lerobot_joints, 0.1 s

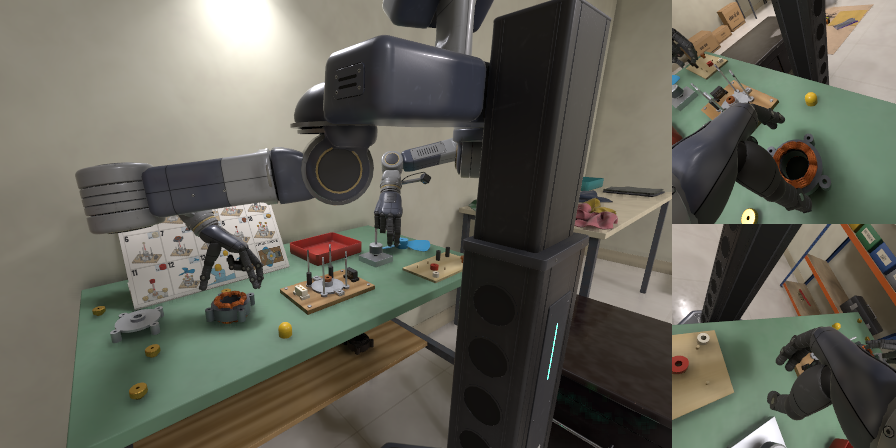R joints 59 95 -102 112 129 -73 -90, 295 -156 103, -1 1 -100, -66 75 1, 35, tips 15 21 124, 24 72 125, 6 72 125, -10 40 66, -21 39 60. L joints 60 83 -98 80 118 -105 -95, 356 305 79, -26 17 -95, 56 83 0, 96, tips 15 12 123, 24 -106 124, 6 -106 126, -10 -40 66, -21 -39 59. Torso joints 527. Base. Camera -312 503 388, 78 -58 -26, -60 -80 -2
{"right_j1.pos": 59.5, "right_j2.pos": 94.8, "right_j3.pos": -102.0, "right_j4.pos": 112.0, "right_j5.pos": 128.7, "right_j6.pos": -73.0, "right_j7.pos": -89.7, "right_grip.pos": 37, "right_thumb_x.pos": 15.0, "right_thumb_y.pos": 21.2, "right_thumb_z.pos": 124.3, "right_index_x.pos": 23.9, "right_index_y.pos": 71.7, "right_index_z.pos": 125.1, "right_middle_x.pos": 5.8, "right_middle_y.pos": 71.7, "right_middle_z.pos": 124.8, "right_ring_x.pos": -10.2, "right_ring_y.pos": 40.2, "right_ring_z.pos": 66.1, "right_little_x.pos": -21.1, "right_little_y.pos": 39.2, "right_little_z.pos": 59.8, "left_j1.pos": 60.3, "left_j2.pos": 83.4, "left_j3.pos": -97.7, "left_j4.pos": 80.0, "left_j5.pos": 117.9, "left_j6.pos": -104.8, "left_j7.pos": -95.3, "left_grip.pos": 100, "left_thumb_x.pos": 15.4, "left_thumb_y.pos": 12.2, "left_thumb_z.pos": 122.8, "left_index_x.pos": 23.7, "left_index_y.pos": -106.0, "left_index_z.pos": 124.2, "left_middle_x.pos": 6.3, "left_middle_y.pos": -106.3, "left_middle_z.pos": 125.5, "left_ring_x.pos": -9.7, "left_ring_y.pos": -40.3, "left_ring_z.pos": 65.6, "left_little_x.pos": -21.0, "left_little_y.pos": -38.9, "left_little_z.pos": 59.2, "t1.pos": 527.1, "forward.pos": 0.0, "left.pos": 0.0, "turn_left.pos": 0.0}

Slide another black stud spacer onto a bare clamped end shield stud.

{"right_j1.pos": 68.7, "right_j2.pos": 94.6, "right_j3.pos": -104.3, "right_j4.pos": 111.9, "right_j5.pos": 127.5, "right_j6.pos": -77.3, "right_j7.pos": -98.1, "right_grip.pos": 37, "right_thumb_x.pos": 15.4, "right_thumb_y.pos": 21.0, "right_thumb_z.pos": 124.2, "right_index_x.pos": 23.8, "right_index_y.pos": 71.4, "right_index_z.pos": 124.9, "right_middle_x.pos": 5.7, "right_middle_y.pos": 71.8, "right_middle_z.pos": 124.8, "right_ring_x.pos": -10.3, "right_ring_y.pos": 40.1, "right_ring_z.pos": 65.5, "right_little_x.pos": -21.6, "right_little_y.pos": 39.1, "right_little_z.pos": 59.1, "left_j1.pos": 60.2, "left_j2.pos": 83.3, "left_j3.pos": -97.8, "left_j4.pos": 79.9, "left_j5.pos": 117.8, "left_j6.pos": -104.7, "left_j7.pos": -95.4, "left_grip.pos": 100, "left_thumb_x.pos": 15.3, "left_thumb_y.pos": 11.9, "left_thumb_z.pos": 123.3, "left_index_x.pos": 23.3, "left_index_y.pos": -106.1, "left_index_z.pos": 123.8, "left_middle_x.pos": 6.3, "left_middle_y.pos": -106.5, "left_middle_z.pos": 125.5, "left_ring_x.pos": -9.7, "left_ring_y.pos": -40.3, "left_ring_z.pos": 65.6, "left_little_x.pos": -21.4, "left_little_y.pos": -39.7, "left_little_z.pos": 58.6, "t1.pos": 528.3, "forward.pos": -0.2, "left.pos": 0.2, "turn_left.pos": 0.0}
